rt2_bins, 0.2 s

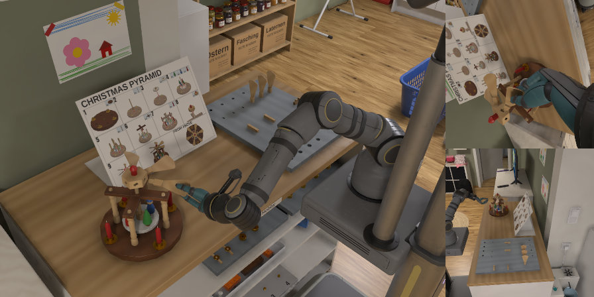R 335 493 193, 95 27 15, 22 -28 -93, 0, tips 13 32 105, 19 42 105, 6 43 105. Base. Camera -309 976 971, 56 -54 -63, -69 -72 1

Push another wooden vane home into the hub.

0 129 129 129 126 132 126 255 128 128 128 128 128 128 128 128 128 128 128 128
